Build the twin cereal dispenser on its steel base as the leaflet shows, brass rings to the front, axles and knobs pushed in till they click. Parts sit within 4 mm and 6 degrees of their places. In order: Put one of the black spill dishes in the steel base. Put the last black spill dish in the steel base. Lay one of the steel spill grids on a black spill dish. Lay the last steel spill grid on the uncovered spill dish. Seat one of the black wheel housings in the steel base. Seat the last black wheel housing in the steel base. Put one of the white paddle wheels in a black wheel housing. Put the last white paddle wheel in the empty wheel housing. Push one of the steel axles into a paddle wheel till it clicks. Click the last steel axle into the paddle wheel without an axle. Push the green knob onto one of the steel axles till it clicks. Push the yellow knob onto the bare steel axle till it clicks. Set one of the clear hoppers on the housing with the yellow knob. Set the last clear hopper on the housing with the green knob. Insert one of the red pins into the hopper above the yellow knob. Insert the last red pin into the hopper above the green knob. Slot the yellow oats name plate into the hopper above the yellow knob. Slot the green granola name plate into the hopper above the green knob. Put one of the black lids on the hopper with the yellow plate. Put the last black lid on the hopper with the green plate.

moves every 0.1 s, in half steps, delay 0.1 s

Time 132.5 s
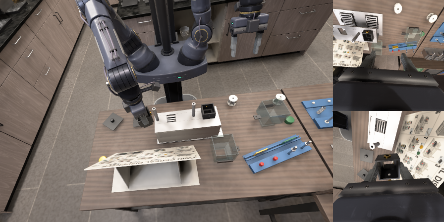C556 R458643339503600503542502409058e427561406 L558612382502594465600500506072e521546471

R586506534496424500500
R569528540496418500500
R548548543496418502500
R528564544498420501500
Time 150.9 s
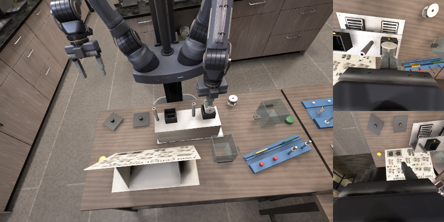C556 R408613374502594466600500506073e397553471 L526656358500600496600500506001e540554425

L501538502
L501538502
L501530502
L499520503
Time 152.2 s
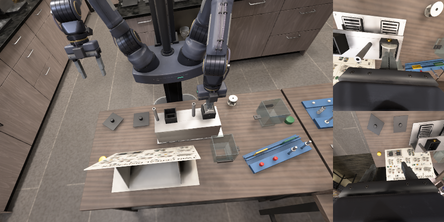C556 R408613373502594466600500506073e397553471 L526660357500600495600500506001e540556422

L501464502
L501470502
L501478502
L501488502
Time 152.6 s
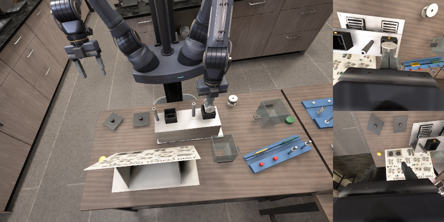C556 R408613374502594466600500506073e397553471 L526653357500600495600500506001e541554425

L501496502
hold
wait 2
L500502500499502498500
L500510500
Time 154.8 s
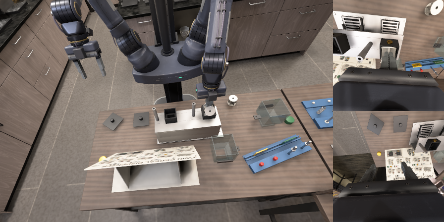C556 R408613373502594466600500506073e397553471 L525660357501600493600500506001e540555423

L503504501
hold
L502500504
R501498502
L502496504
L501480502503500501500
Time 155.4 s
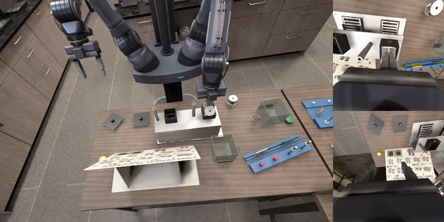C556 R408613373502594466600500506073e397553471 L525660358501600493600500505001e540555423

L503462501504500500500
L502460499
L502470499503500501500
L501484502
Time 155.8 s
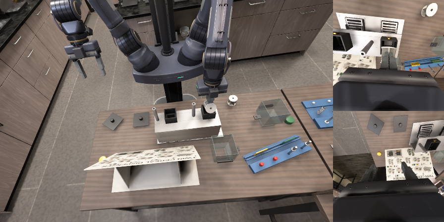C556 R408613373502594466600500506073e397553471 L526653357500600496600500506001e541554425

hold
hold
hold
L501500502512500501500
L501502502523498502500
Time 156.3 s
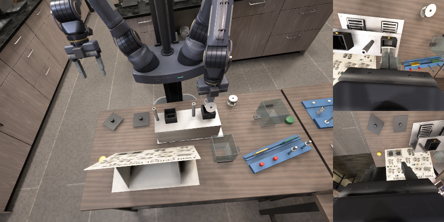C556 R408613373502594466600500506073e397553471 L526652357500600496600500506001e541554426

L501502502535498503500
L500502504541500502500
L500502504546500502500
L500504504544500503500
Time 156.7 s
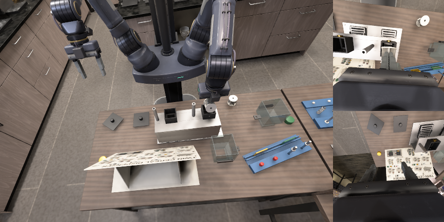C556 R408613373502594466600500506073e397553471 L526653358499597523600500506001e538562412

L500504504537500502500
L500502504528500502500
L500500504519500502500
L501500502512500501500
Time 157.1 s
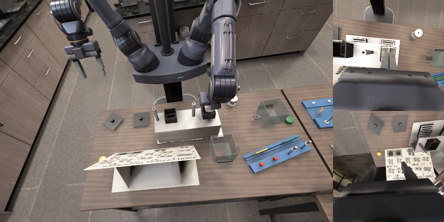C556 R408613373502594466600500506073e397553471 L526653358497589546600500506001e536570402

L501500502506500499500
hold
hold
hold
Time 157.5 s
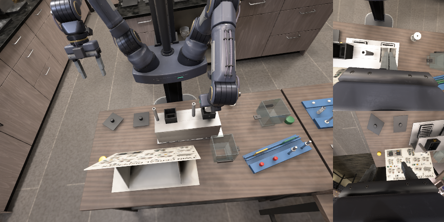C556 R408613373502594466600500506073e397553471 L525654358497587549600499506001e535571400

L502498504501500502500
L502500504
L502510504
L500522504
L500532504
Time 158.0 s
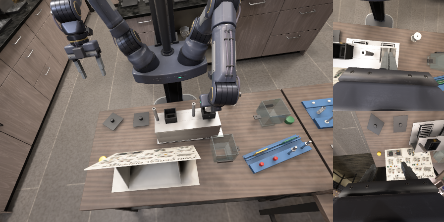C556 R408613373502594466600500506073e397553471 L526654358497587550600500506001e536571400

L501534502
L501538502
L501538502500500500500
L501532502
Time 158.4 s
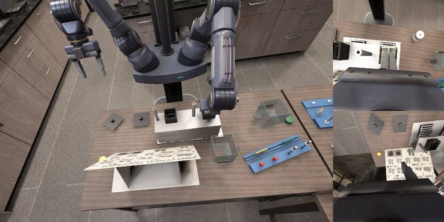C556 R408613373502594466600500506073e397553471 L525662358497587550600500506001e535574398

L501522502
L501510502
L501502502
hold
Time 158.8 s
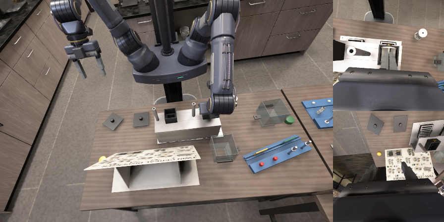C556 R408613373502594466600500506073e397553471 L526667358497586550600500506001e535576396

hold
L501500502500500500511
L502498504
hold
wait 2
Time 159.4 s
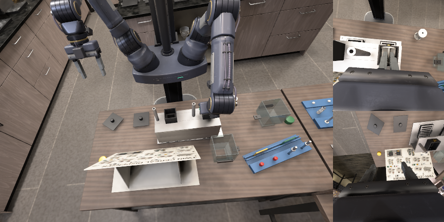C556 R408613373502594466600500506073e397553471 L526666358497586550600500506010e535576396

hold
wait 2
R526514507501508493500 L501478488
R553530512502516486496 L505454478498500501500
R582546517505524478500 L519430488489502501500
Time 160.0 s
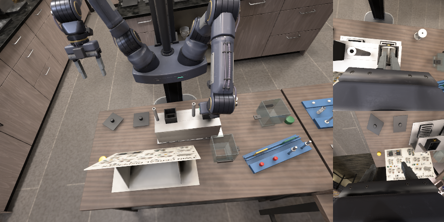C556 R411615374504594466600497502073e397553471 L526664357497586550600500506012e535576396

R602556521506530471487 L534418510479502502500
R612562523507534470500 L548414534468502503500
R614564524509536469479 L557414548462504501500
R616564523511536468500 L561414552459504498500
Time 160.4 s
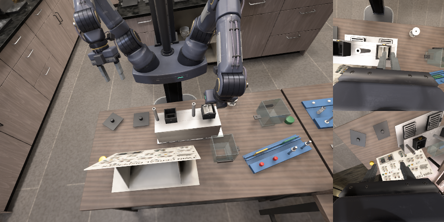C556 R432627378515594468595478480053e397552466 L533647360496594535600502505012e543560415

R616566523512536465493 L560414553455502495500
R613566522513536467500 L559418551454500493500
R613566522514536466492 L557416552453500494500
R615566521515536468500 L557420552453500494500
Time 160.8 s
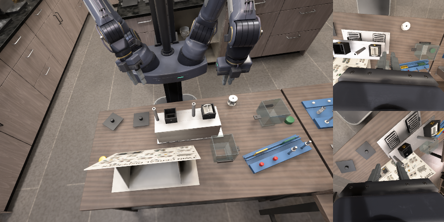C556 R452639381526592471582463457045e399551457 L544632369499600507600501503012e551551439

R614564524515536468493 L554424551454498496500
R616566523518536469500 L546436544461498497500
R613564522520536468493 L533452535473496500500
R615566521522536467500 L520468523483496502500
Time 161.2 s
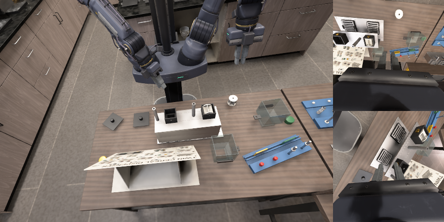C556 R479655386540588473555454430023e411550433 L556616380502596472600499504012e562553475

R612564523523534469493 L512480514489498501500
R612564523523534469500 L506490508
R611564521523534471497
R611564521525534470500
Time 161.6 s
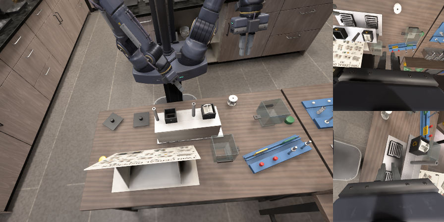C556 R502668391552582476525458413013e438554419 L559612382502594466600500505012e563555480

R613564522527534469500
R613562522527532469500
R613560522526530472500
R611560521526528472500
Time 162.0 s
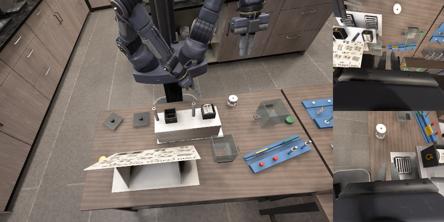C556 R523680395562575478499472404013e455564409 L559612382502594466600500505012e563555480

R609556522526526472500e576594451
R589546518523522475500e557582463
R568534516518516482500e541566475
R545522509512510488500e524546481
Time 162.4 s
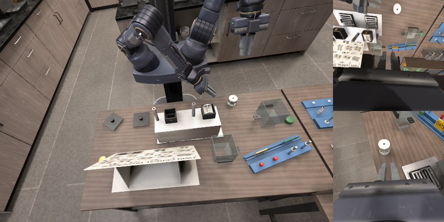C556 R544692399571567479478492403013e471582400 L559612382502594466600500505012e563554480

R527512505507506492500e514528488
hold
hold
hold
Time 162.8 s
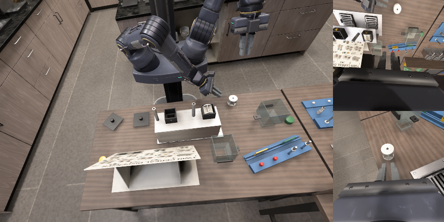C556 R551695400573565479472500404013e475588398 L559612382502594466600500505012e563554480

hold
hold
R501498502 L496496502
L495496503
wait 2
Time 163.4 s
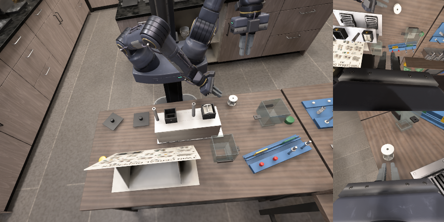C556 R552695400573564479472500404013e475588398 L558612382502594466600500505012e563554480

hold
R512512496500498500500
R528524493
R538534490499498498500
R540532491499498498500
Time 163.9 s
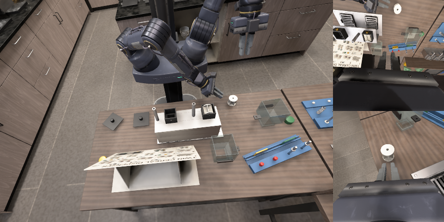C556 R555699399574565480473500404013e478594397 L558612382502594466600500505012e563554480

R534530492
R528524493
R520518495
R514512497500500500488
